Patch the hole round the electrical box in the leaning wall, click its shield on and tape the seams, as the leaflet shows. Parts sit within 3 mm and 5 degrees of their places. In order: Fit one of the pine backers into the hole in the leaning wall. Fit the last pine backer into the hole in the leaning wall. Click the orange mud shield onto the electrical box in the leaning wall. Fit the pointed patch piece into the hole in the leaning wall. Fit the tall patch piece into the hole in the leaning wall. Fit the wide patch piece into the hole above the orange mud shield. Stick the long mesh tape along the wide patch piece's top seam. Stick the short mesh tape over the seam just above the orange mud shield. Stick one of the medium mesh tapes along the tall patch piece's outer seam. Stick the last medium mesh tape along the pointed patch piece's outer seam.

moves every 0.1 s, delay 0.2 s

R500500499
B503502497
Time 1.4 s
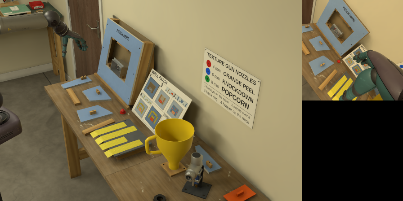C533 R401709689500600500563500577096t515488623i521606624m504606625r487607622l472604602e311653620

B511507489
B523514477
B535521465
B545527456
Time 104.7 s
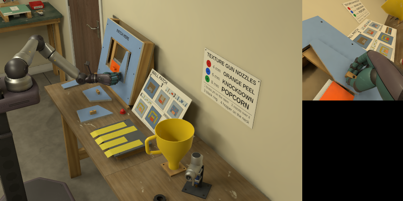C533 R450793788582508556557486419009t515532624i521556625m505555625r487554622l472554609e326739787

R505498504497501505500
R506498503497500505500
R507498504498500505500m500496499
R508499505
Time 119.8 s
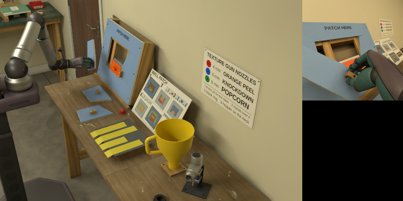C533 R404787821580533551561452436009t515532625i523555626m504556625r487555622l472552610e335704778

R531508515528520493500
R530509516528515493500
R526509517526511494500
R519507513520506496500
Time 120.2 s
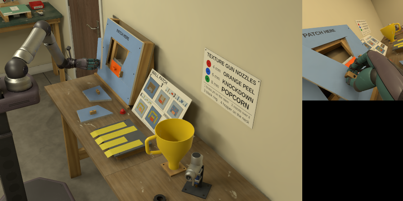C533 R414789825591516539542469415009t515532625i523555626m504556625r487555622l472552610e341719782

R512504509514503498500
R506502504508501499500t503523492i497485494
hold
hold
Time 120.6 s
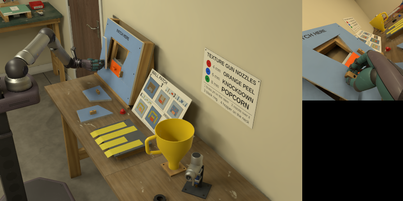C533 R419791828593505536536484408009t515532625i522555626m504556625r487555622l472552610e344727783

hold
hold
R504498501502501501500
R509498504504501501500
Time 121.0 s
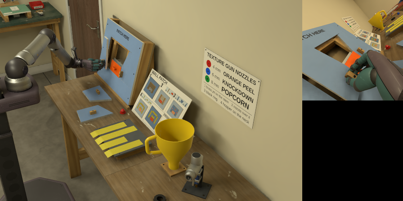C533 R419791829593505536536485408009t515532625i520556626m504556625r488554621l472552610e344728783

R513500506504501502500
R513502506503500501500
R510503505502498501500
R507503503501496501500
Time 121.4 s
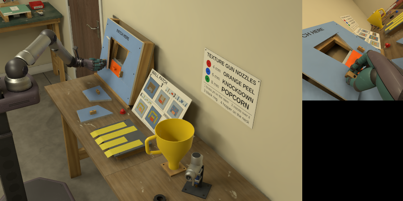C533 R423792831594505535535489407009t515532625i520556626m504556625r488554621l472552610e346730783

R504503502501495501500
R502503500501494501500
R502502499502493500500
R503501498502493501500
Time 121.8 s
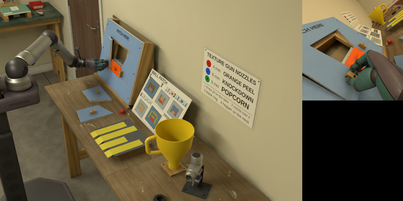C533 R425793832592506539540490409009t515532625i520556626m504556625r488554621l472552610e347730783

R504500499501494503500
R505499500499496505500
R505498500498498506500
R505498500498499506500
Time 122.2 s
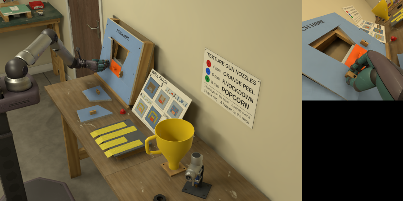C533 R426793832589507546546492412009t515532625i520556626m504556625r488554621l472552610e348727782

R505498501497499505500
R505499501498500504500m500498499
R505499501498500503500
R505499501
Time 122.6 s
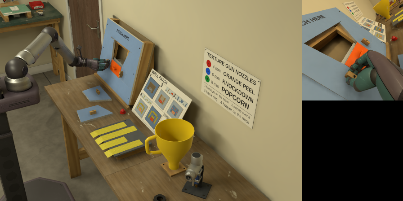C533 R428793833587514546548492412009t515532625i520556626m504556625r488554621l472552610e349724781

hold
hold
hold
R502499500
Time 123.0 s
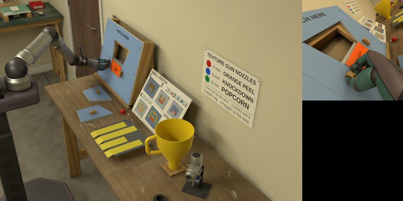C533 R428793833587516546548492413009t515532625i520556626m504556625r488554621l472552610e350724781

R501499499
R500499499
Rt501517495i500488495m500499500r501498499
Rt500506499i500496499r500499500
Rt500499500i500501500m500501500r500501500l500501500
Rt500497500i500503500m500503500r500503500l500504500
Rt500495500i499505500m500505500r500505500l500506500
Rt500487499i500517499m500514500r500516500l499517500
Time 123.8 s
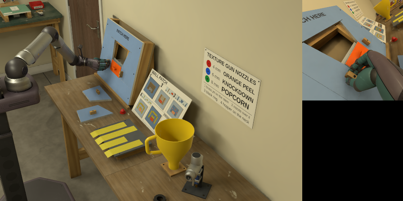C533 R428794833587516546548492412011t515530625i520557626m504557625r488555622l473552610e350724781

R500498498t500486499i501515499r500515500l500514500
Rt500487499i501509499l500510500
Rt500492499i501502500l501508499
Rt500502500i501500500m500502500
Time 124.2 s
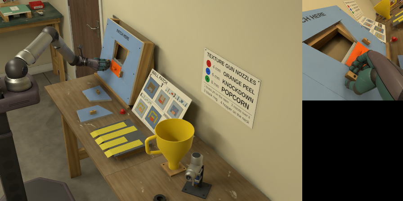C533 R428793833587516546548492413038t515518624i520572625m504570625r488571621l472569610e350724781

R498499498t500506501m500502500
R491496494499500500500t500507501
R483494489497500501500t500506500i500497500m500499500r500498500l500498500e489485500
R477491485491499503500t500501500i500499500m500500501
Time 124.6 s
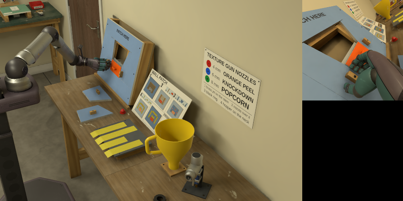C533 R428793833587516546548492412037t515519624i521572625m504571625r488572621l473574609e349723781

R475490482484498504500t500506499i500497500m500498500r500498500
R479491482477497507500t500502500i500499500m500498500
R483493482471495509500t500507499i500496499
R487495481467494510500t500498500i500501500m500499500
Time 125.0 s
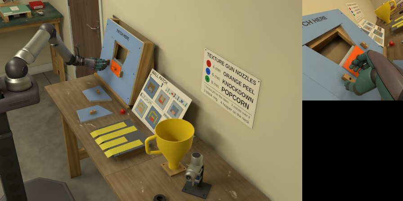C533 R421791829586524545549484415031t515524624i521569625m504571625r488570621l473572609e345714780

R489497479466492511500t500506499i500496500m500498500
R491499477466490512500t499498501i500501501m500500501
R492500476466489513500m500501500
R493503476467487514500i500502500m500501500
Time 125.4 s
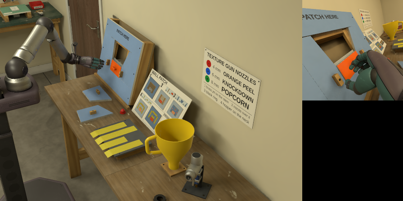C533 R417791823579548538558461428025t515528623i521567625m504568625r488570621l473572609e345704776

R494505475468486514500
R496508475469484515500t500499500
R498510474470483516500
R499513475471482517500
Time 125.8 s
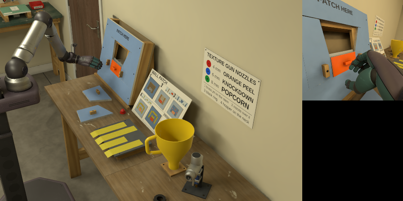C533 R414793815565572526574450455028t515525625i521568625m504569625r488570621l473572609e347694769

R499515476473481518500
R500518477474480519500
R500521479475479520500
R501524481476479521500
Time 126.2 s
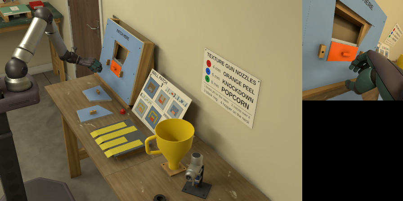C533 R413799806543590509590458492029t515525624i521569625m504569625r488570621l473572609e351687762

R501527483478478522500
R502529486480479522500
R503530489482479522500
R502529492485481521500
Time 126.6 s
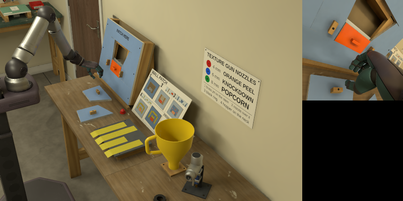C533 R412807800522597494596479519029t515525624i521569625m504569625r488570621l473572609e358685756

R502526495488483518500
R502520497491487514500
R501514498494491510500
hold
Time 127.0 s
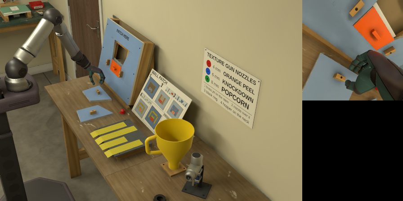C533 R412817797503598479592506540029t515525624i521569625m504569625r488570621l473572609e368689753

hold
hold
hold
hold
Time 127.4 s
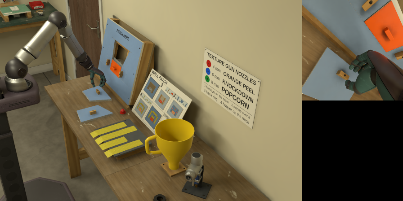C533 R412819797498597475589514544029t515525624i521569625m504569625r488570621l473572609e371690751

R500509499
R499518499500499500500
R499526498e500519516
R499527498
R500521498
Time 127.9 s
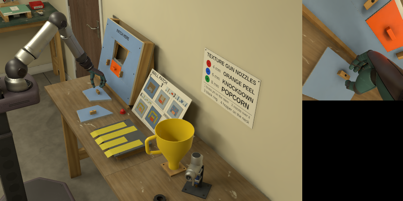C533 R412824797498597475588514545029t515525624i521569625m504569625r488570621l473572609e372694753

R499515499
R500508499
hold
hold
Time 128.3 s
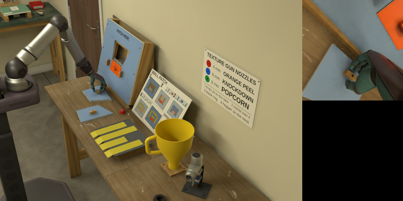C533 R412830797498597475588514545029t515525624i521569625m504569625r488570621l473572609e371698757

Rt500505500i500497501m500495500r500495500l500495500
hold
Rt500505500i500496500m500495500l500495500
Rt500505500i500494500m500495500r500495500l500495500
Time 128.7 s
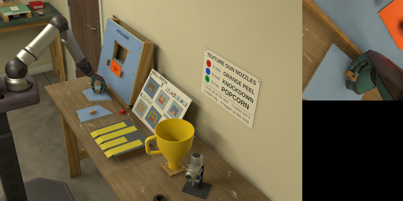C533 R413830797498597476588513545025t515527624i521566625m504567626r488567621l473570609e371698757

Rt500504500i500494500m500495500r500495500
Rt500505500i500495500m500495500l500496500
Rt500500499i500494500m500494500r500495500l500496500
Rt500499500i500494500m500494500r500495500l500496500
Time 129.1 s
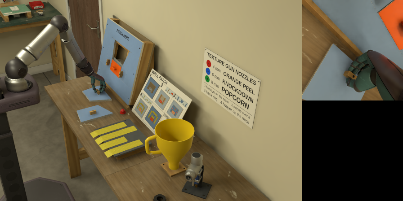C533 R413830797498597476588513545014t515531625i521561626m504561626r488561621l473564609e371698757

Rt501505499i500498499m500499499r500494500l500493500
Rt501515496i500496498m500499498
Rt502523493i500494497m500498498
Rt502524491i500491496m500496498r500496498
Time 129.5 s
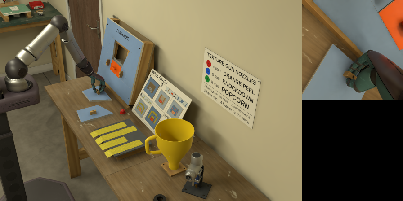C533 R413830797498597476588513545012t515531625i521557626m504557626r488556622l473558609e371698757

R499499498i500490496m500495498
R499493499t502522492r501495498
R500485499m501494498
R500476499
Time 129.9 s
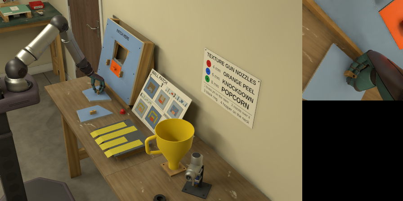C533 R412830797498597475588514545009t515534624i522558625m504558625r487556622l473555609e371698757

R500470498
R499472498
R499478499
R499487499
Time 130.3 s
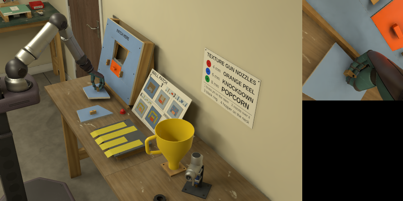C533 R412822797498597476588513545009t517534624i522559625m505558625r488555622l473555609e371692753

R500493499
Rt499521493i499488496
R500498498
hold
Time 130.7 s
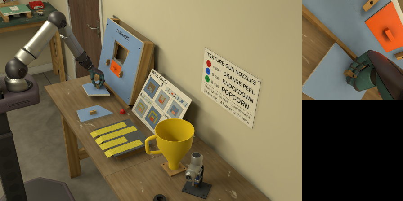C533 R412819797498597475588514545009t517534624i522559625m505558625r488555622l473555609e370690751

hold
R499486499502499495500
R499471499505499490500
R500454500509498483500
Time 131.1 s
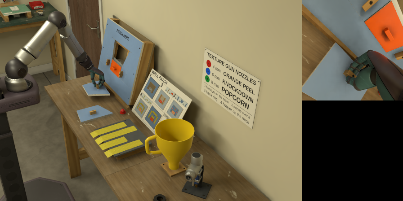C533 R413818797500597476588511546009t517534625i522559626m505558625r488555622l473555609e370690751

R500444500511498479500t498521491
R503438501513498475500
R506434503514498473500
R510434505516498471500
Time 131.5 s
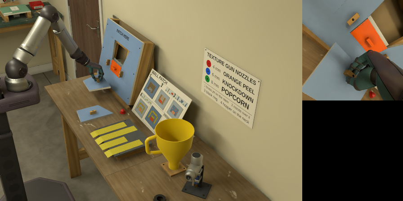C533 R414803798520597486587489547009t516535624i522559626m505558625r488555622l473555609e358679750

R513435508516497469500
R516440509517497469500t498520492r500495498
R518446511517497468500
R522454511517497468500
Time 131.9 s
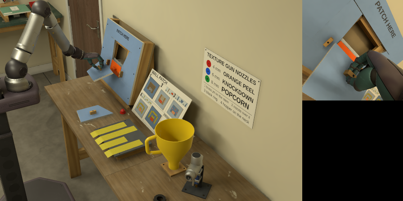C533 R420779801555584505574449544009t516534624i522559626m505558625r487555622l473555609e351673746

R524462511517497468500
R527470511517497468500
R527477511516497469500
R527486510515497471500
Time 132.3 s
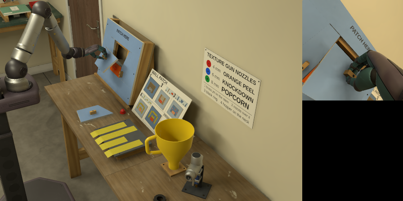C533 R428767806577561519553422535009t516534624i522558626m505558625r487555622l473555609e353678752

R524492508513497474500
R519497505511498480500
R513499503508499485500t497520493m500495498r501495498
hold
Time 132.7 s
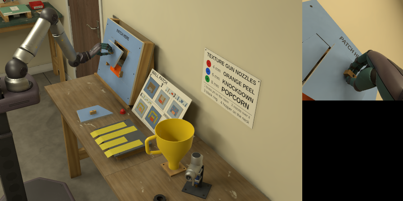C533 R436763809590532529526406523009t516534624i522558626m505558625r487555622l473555609e359691761

hold
hold
R500499498
R500499498
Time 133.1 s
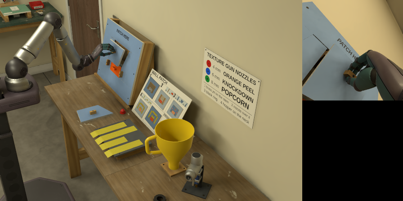C533 R438763810592524530519404519009t516534624i522558625m504557625r487555622l473555609e361696763

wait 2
R503500500501500498500
R506501502502500497500
R510502504503500495500
R511503505503500495500
R509504503503500496500
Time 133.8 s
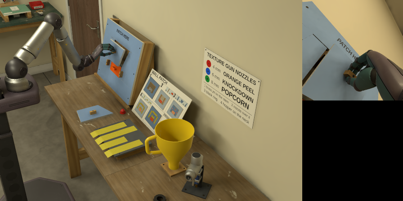C533 R440763811593522530517403518009t516534624i522558625m504557625r487555622l473555609e362698764

R505506502502500497500
R502506500501500499500
R501506500500500501500
R503502501498500504500t497521492m500496498r501494497
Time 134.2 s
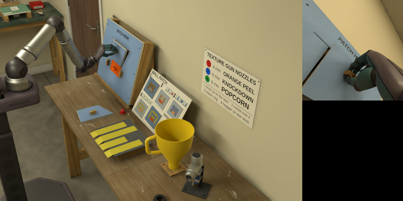C533 R442765812593517531513402516009t516534624i522558625m504557625r487555622l473555609e364703766

R505500502497500506500
R507498503496499507500
R507498503496499507500
R507498503496500506500
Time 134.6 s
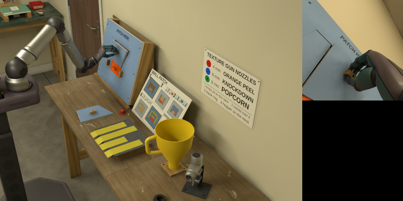C533 R444766813592523531518403518009t515534624i522558626m504557625r487555621l473555609e364701765

R507499503497500504500
R506499502
R504499501500500501500
R502499500
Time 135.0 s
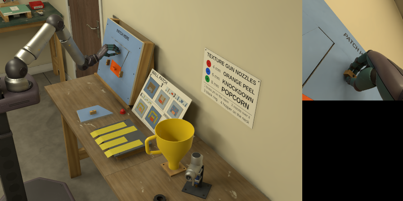C533 R446766815591529530523405522009t515534624i522558626m504557625r487555621l473555609e364699763

hold
R502499500500500500500
hold
hold
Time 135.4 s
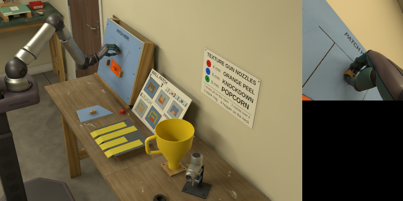C533 R446766815591530530524405522009t515534624i522558625m504557625r487554621l473555609e364699763

R501499499
Rt497520492i498488495
R500499498
Rt497516495i499491497m500497499r501496498
Rt499506499i501497500m500499500r500499499
Rt501499500i501502500m500501500r500501500l500501500
R500499498t501497500i501504500m500503500r500503500l500504500
Rt501496500i501506500m500506500r500505500l500506500
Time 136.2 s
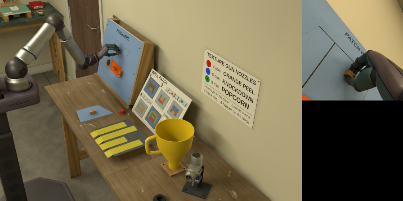C533 R446766815591530530524405522010t514532625i521558626m504557625r487555621l473555609e364699763

Rt500490500i500513500m500512500r500515500l499513500
Rt500492500i500514500r500513500l500511500
Rt500495500i499513500l500511500
Ri500509500
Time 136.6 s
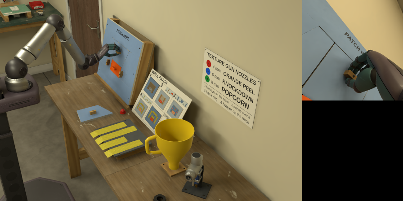C533 R447766815591530530524405522025t515526625i521566625m504566625r487564621l473565609e364699763

Ri500505500
R498499498
R491497496i500501500
R483494493i500498500
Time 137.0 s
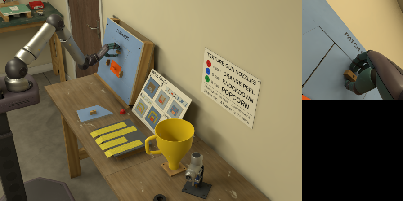C533 R446766815591530530524405522035t515523625i521576625m504570625r487570621l473573609e364699763

R475492491i500495500
R472491490i500495500
R476493491i500496500
R483494493
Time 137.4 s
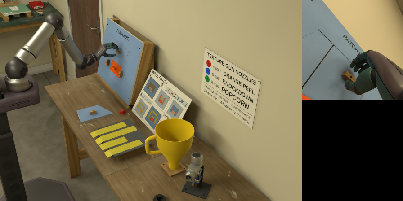C533 R440764813591530530524405522033t515523625i521572625m504570625r487570621l473573609e361695763

R490497496
R495498497
hold
hold
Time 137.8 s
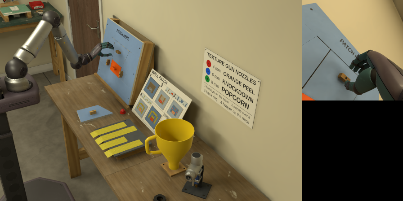C533 R436763812591530530524405522032t515523625i521570625m504570625r487570621l473573609e359693762

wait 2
Rt500497501i500505502m500502501
Rt499486502i501517503m500511502r501489495l501494499
Rt500474501i502528501m501524502r502472475l504477490
Rt500470498i502528498m502531500r502472459l506468472
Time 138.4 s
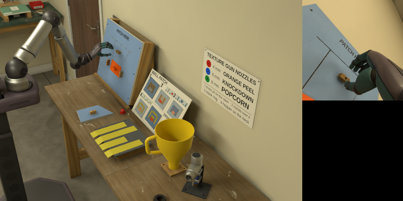C533 R435763811591530530524405522041t515519626i521577627m504573626r487568620l473572609e359693762

Rt501478496i502519496m502526498r502483454l505473458
Rr501495473l501489462
Rr501499489l500498478
Rr500500498l500501492
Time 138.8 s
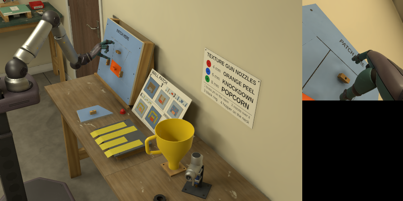C533 R435763811591530530524405522096t515489623i523602625m506606626r490540571l478538564e359693762

Rr500501495l501500497
Rr500501496
Rr500500498
Rr500500499
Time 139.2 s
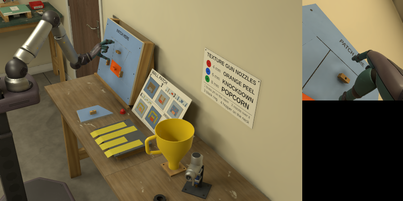C533 R435763811591530530524405522096t516488623i523602625m506607625r490540567l479539560e359693762

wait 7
R497497495507502503500t499514502i500493500m500491500
R494495491515504506500t499517502i500489500m500488500
R491491484523506509500t500516501m500488500
R490487478529508511500t500511500i500490500m500488500
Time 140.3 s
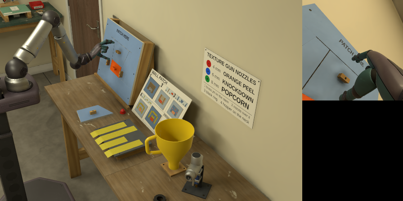C533 R435763811590530530527405516085t515498625i523596626m506599625r490540566l479539559e360693762

R490483471532509513500t500511500i500489500m500488500
R492479464533510514500t500514500i500488500m500488500
R493477457533509514500t500512500i500490500m500488500
R495474452533510514500t500510500i500488500m500488500
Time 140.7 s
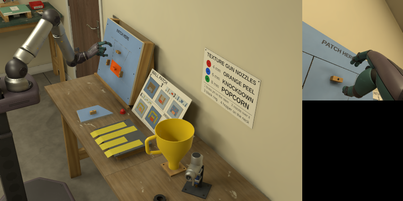C533 R432758803589532532539410481056t515513625i523583626m506585625r490540566l479539559e361687756

R495473447533510515500t500509500i500488500m500488500
R496473443533510515500t500509500i500489500m500488500
R497474438533510515500t500504499i500497499m500497499
R498475434532510516500t500503500i500497500m500496500
